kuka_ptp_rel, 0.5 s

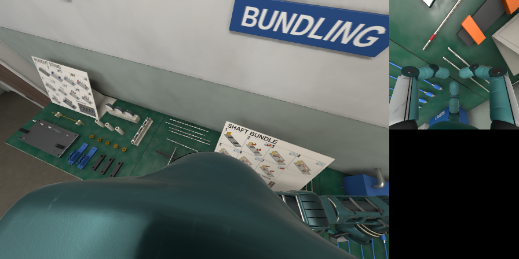R joints 76 52 42 -33 -96 -87, 174 -541 839, 12 2 -99, 98 14 13, 23, tips 0 -19 136, 17 10 136, -17 10 137. Torso joints 648. Base. Camera 93 17 1524, 46 13 -88, 27 -96 0

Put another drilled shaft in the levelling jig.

PTP_REL {A1 -5.63, A2 -7.04, A3 12.34, A4 5.86, A5 22.27, A6 -42.76}
GRIP(23.0)
